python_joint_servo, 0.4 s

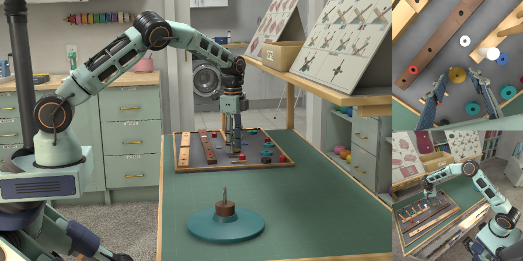R joints -5 49 32 74 -26 64 72, 578 247 781, 0 1 -100, 53 85 1, 58. Torso joints 200. Base. Camera 336 -1324 1204, 7 97 -22, 100 -8 -4
arm.servo_j([-0.092, 0.860, 0.564, 1.298, -0.460, 1.110, 1.259])
arm.gripper.move(0.058)
torso.move(0.200)
base.move(0.000, 0.000, 0.000)

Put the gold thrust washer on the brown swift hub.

arm.servo_j([-0.093, 0.861, 0.563, 1.298, -0.460, 1.108, 1.259])
arm.gripper.move(0.030)
